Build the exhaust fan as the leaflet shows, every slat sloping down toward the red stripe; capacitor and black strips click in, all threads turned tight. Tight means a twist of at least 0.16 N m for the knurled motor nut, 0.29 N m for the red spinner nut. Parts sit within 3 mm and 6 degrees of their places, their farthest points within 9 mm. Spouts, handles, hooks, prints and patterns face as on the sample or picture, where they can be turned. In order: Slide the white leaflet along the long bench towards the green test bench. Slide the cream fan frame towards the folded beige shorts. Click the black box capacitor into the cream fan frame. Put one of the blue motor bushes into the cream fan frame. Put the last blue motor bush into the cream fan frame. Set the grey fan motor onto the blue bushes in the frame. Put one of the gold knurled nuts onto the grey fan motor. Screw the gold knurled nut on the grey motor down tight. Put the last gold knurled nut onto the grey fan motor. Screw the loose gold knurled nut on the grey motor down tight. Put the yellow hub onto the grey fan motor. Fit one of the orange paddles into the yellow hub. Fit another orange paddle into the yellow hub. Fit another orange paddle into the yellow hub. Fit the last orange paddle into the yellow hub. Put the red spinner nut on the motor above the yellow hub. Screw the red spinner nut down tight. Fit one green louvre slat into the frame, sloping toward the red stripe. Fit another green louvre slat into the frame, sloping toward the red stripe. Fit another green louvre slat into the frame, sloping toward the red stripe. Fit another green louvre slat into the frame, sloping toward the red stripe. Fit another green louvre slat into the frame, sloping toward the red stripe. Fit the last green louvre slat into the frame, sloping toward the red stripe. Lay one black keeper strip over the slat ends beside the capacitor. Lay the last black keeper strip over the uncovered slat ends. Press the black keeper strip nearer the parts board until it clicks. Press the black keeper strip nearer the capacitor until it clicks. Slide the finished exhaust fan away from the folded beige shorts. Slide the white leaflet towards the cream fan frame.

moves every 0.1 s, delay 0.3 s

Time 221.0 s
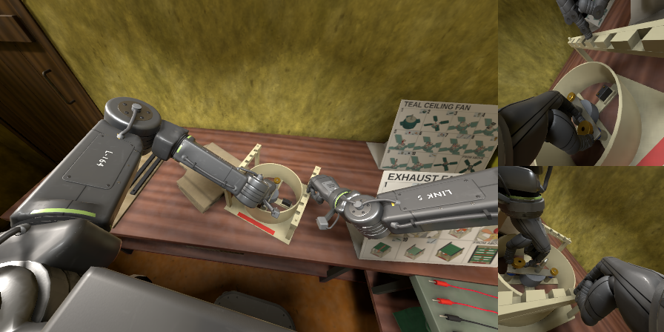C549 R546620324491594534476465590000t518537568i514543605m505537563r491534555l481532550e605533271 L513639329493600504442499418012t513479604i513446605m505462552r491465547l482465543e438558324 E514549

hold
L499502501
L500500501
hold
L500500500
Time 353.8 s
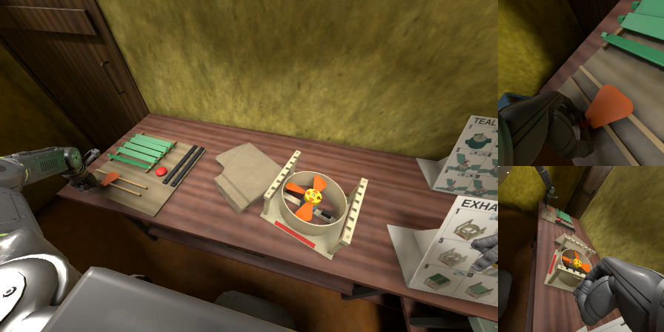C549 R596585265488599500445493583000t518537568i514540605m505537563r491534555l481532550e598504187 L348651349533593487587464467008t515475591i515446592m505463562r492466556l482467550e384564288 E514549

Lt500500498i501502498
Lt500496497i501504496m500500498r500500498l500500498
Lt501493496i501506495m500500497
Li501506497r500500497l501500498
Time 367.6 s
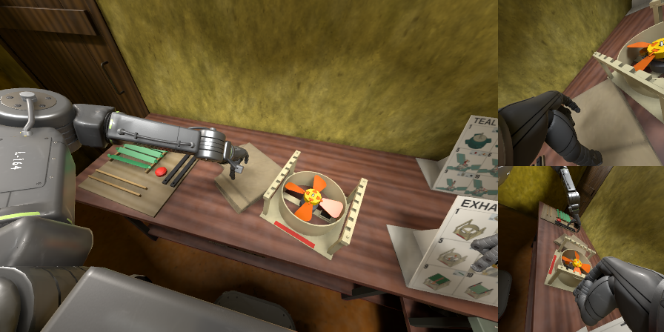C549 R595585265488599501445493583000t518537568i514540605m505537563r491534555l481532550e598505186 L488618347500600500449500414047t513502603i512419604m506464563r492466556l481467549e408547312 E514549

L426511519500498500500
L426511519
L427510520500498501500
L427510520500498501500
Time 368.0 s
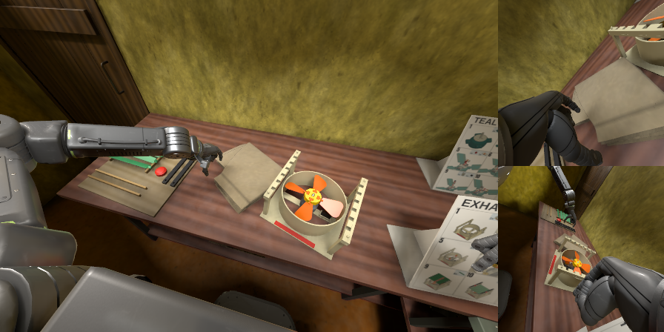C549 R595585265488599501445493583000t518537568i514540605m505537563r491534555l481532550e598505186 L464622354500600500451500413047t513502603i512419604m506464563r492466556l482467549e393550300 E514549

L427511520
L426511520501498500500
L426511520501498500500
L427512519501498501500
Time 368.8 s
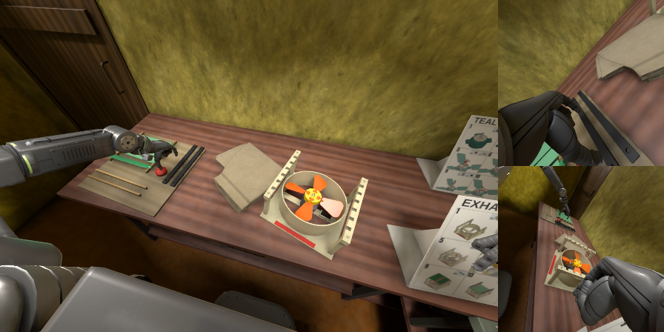C549 R595585265488599501445493583000t518537568i514540605m505537563r491534555l481532550e598505186 L420629367500600499454500411047t513502603i512419604m506464563r492466556l482467549e381555284 E514549

L488529502
L496522500
hold
hold
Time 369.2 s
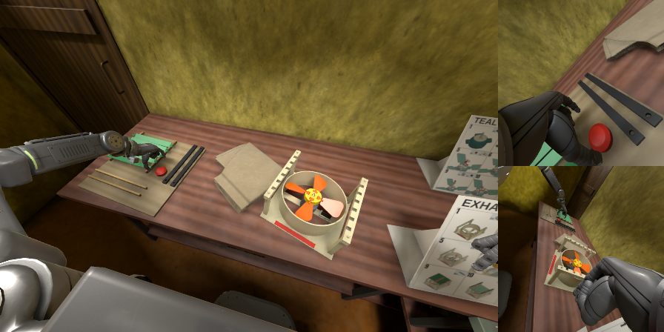C549 R595585265488599501445493583000t518537568i514540605m505537563r491534555l481532550e598505186 L402638371500600500455500411047t513502603i512419604m506464563r492466556l482467549e383558286 E514549

L501501499500499500500
hold
hold
hold
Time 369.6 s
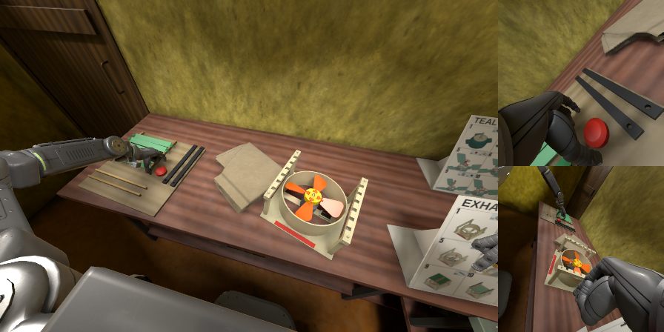C549 R595585265488599501445493583000t518537568i514540605m505537563r491534555l481532550e598505186 L402643372500600500455500410047t513502603i512419604m506464563r492466556l482467549e384561288 E514549

hold
L500499499
R501500498
R502500498
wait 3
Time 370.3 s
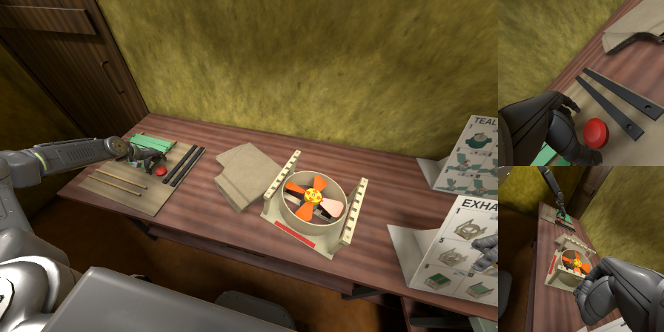C549 R595585265488599501445493583000t518537568i514540605m505537563r491534555l481532550e598505186 L402643372500600500456500410047t513502603i512419604m506464563r492466556l482467549e384561288 E514549

hold
Lt500501500i501499500m500500501
Lt500503501i503496501m499497515
Lt500506500i505493500m498484532
Lt500507499i506494499m499456538
Lt500505499m501455526
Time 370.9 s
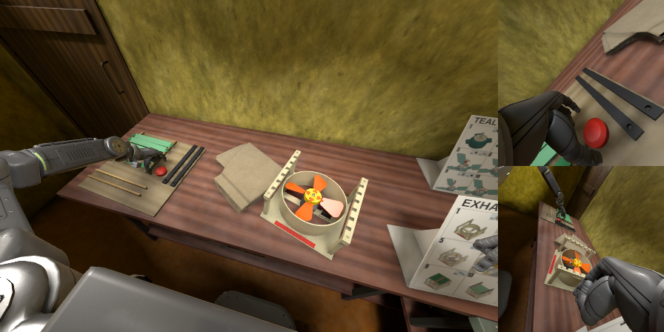C549 R596585265488599501445493583000t518537568i514540605m505537563r491534555l481532550e598505186 L402643372500600500456500410048t513502603i513419604m506464563r492466556l482467549e384561288 E514549

Lm502467508
Li501499500m501483500
hold
hold
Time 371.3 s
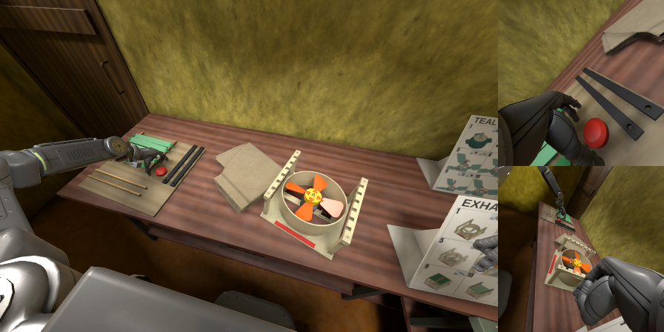C549 R596585265488599501445493583000t518537568i514540605m505537563r491534555l481532550e598505186 L402643372500600500456500410077t513509603i519412604m504427605r492466556l482467549e384561288 E514549

Lm500499500
hold
hold
hold
hold
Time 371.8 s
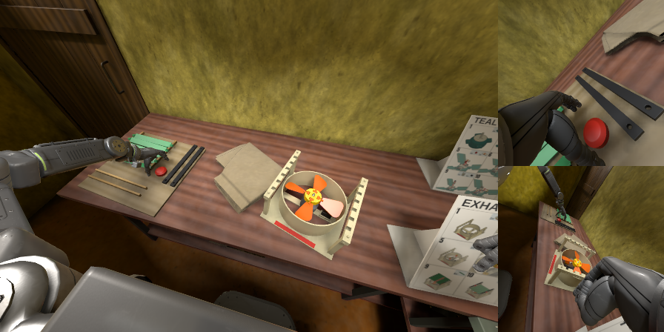C549 R596585265488599501445493583000t518537568i514540605m505537563r491534555l481532550e598505186 L402643372500600500456500410080t513510603i520411604m505410605r492466556l482467549e384561288 E514549

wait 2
L500502499t500490501i500509501m500505500
L500505499m500511500
L500507499t500491501i500507501m500512500
L500508499t500494500i500506500m500505500
L499509499t500498500i500502500
L500510499t500493500i500502500m500502500r500500499
L500512498t500499500i500502500r500500499
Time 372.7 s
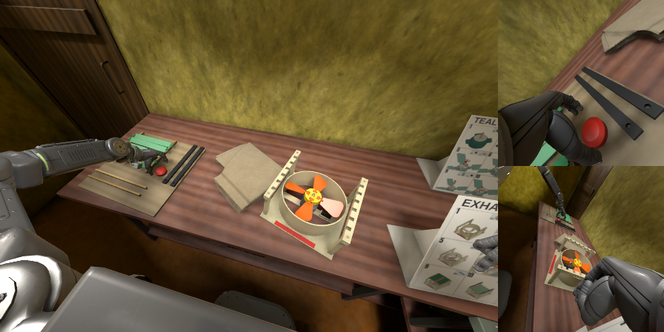C549 R596585265488599501445493583000t518537568i514540605m505537563r491534555l481532550e598505186 L402644372500600500456500410066t513500604i520420605m505421605r492466556l482467549e385561289 E514549

L500513499t500496500m500502500
L500510499t500491500i500505500m500504500r500500499l500500499
L500505499500501500500t500494500m500505500r500500501l500501501
L500501499t500495500i500505500m500505500r500500501
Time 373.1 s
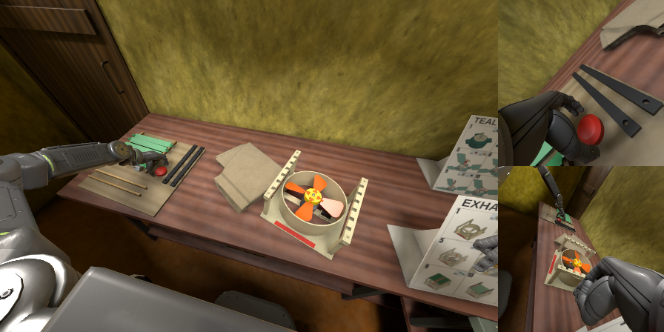C549 R596585265488599501445493583000t518537568i514540605m505537563r491534555l481532550e598505186 L402648371500600500456500410059t513495604i520424605m505423605r492466555l482467549e385563290 E514549

L500500499500500500500t500496500i500505500m500505500l500500501
L500499499i500505500m500505500
Lt500501500i500499500m500505500
Li500499500m500505500
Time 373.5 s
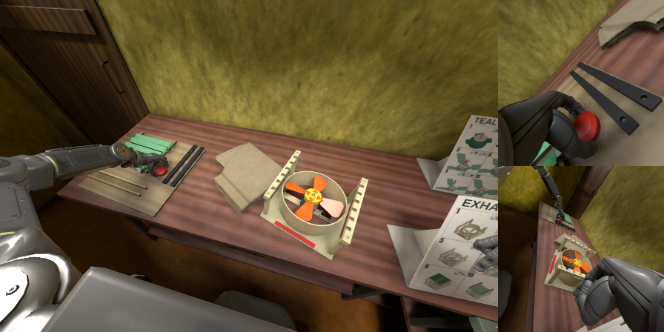C549 R596585265488599501445493583000t518537568i514540605m505537563r491534555l481532550e598505186 L402650371500600500455500410047t513489604i520429605m505428605r492466556l482468550e386565291 E514549

Lt500496500i500502500m500501500
Lt500490499i500505499m500501499r500500498l500500498
Lt501485498i500507499m500503499l501500498
Lt501488499m500505499r500500497l501500498
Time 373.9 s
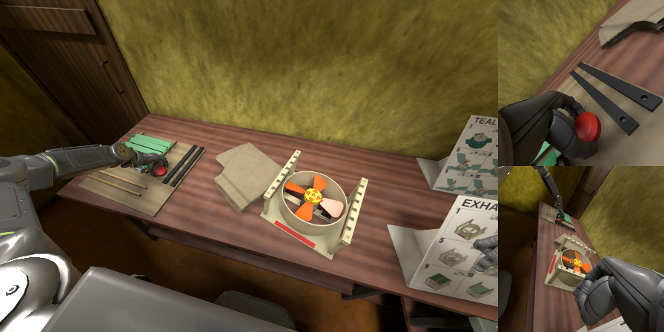C549 R596585265488599501445493583000t518537568i514540605m505537563r491534555l481532550e598505186 L402650371500600500456500410046t513490604i520430605m505433605r492466556l482467550e386565291 E514549

Lt501488498i499507500m500507499l501500498
L501499499r500500498
Lm500506499r500500498l500500498
Lr500500498l500500498
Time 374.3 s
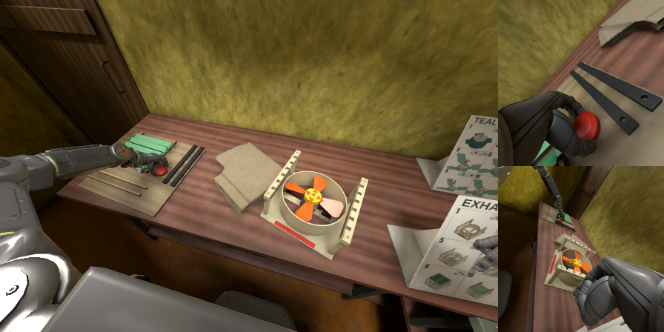C549 R596585265488599501445493583000t518537568i514540605m505537563r491534555l481532550e598505186 L402650371500600500456500410042t513487604i520431605m505432605r492466554l482467548e386565291 E514549

L501499499
Lr500500498l500500498
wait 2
R498503505501502500500 L501492499r500499498l500499499
R496506513502504500500 L502486498
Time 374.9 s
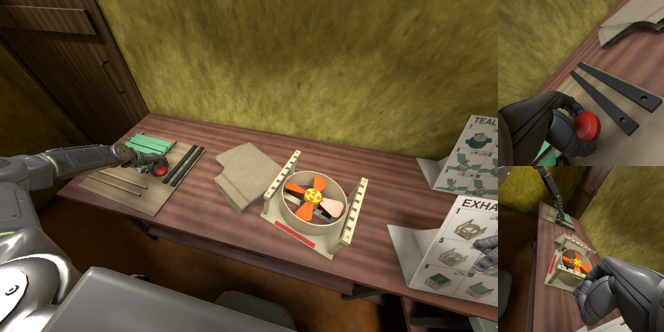C549 R596585265488599501445493583000t518537568i514540605m505537563r491534555l481532550e598505186 L402650371500600500456500410042t513487604i520432605m505433605r492467550l482467545e386564291 E514549

R491512525505507501500 L508481497e496486497
R488517536507510502500 L517481495500501500500
R484523547509513502500 L530481491
R482526554511515502500 L543481487500502500500r499499499l500499499e495490493
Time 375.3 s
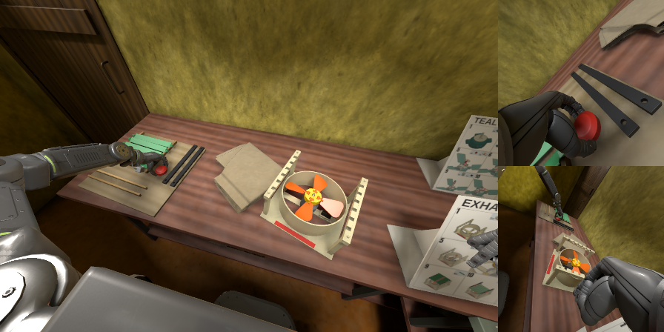C549 R595586267488599502447492584000t518537568i514540605m505537563r491534555l481532550e599505187 L402648371500600500456500410042t513487604i520432605m505433605r492466548l482466543e386564290 E514549

R480528558512516501500 L555478484500502500500e495493493
R479528559512517501500 L565475482500503500500
R479528557512517501500 L570473480
R481527553512516500500 L572473479501502500500
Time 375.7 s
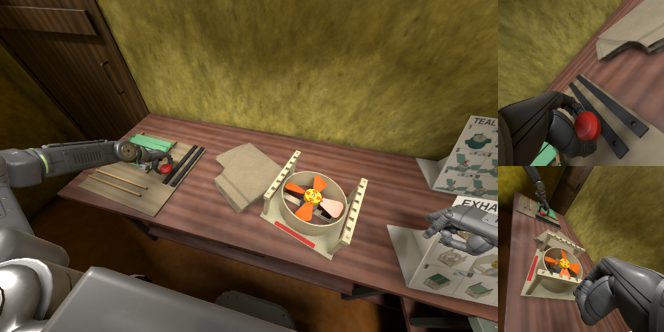C549 R590594283488598513459483590000t518537568i514541605m505537563r491534555l481532550e608510196 L412643368499600499455499411042t513487604i520432605m505433605r491465547l482465543e384559289 E514549

R484526544510514500500 L573474479501502499500
R488525535508511500500 L573473479500503499500
R492524524506508500500 L573473479500503499500
R495523515505505500500 L573473479500503499500e521493528
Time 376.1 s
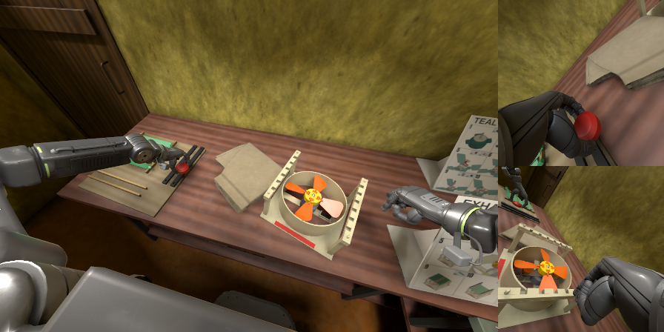C549 R584602300490596524473474592000t518537568i514541605m505537563r491534555l481532550e619520214 L431635363499600500453499412042t513487604i520432605m505433605r491465547l482465542e384557288 E514549

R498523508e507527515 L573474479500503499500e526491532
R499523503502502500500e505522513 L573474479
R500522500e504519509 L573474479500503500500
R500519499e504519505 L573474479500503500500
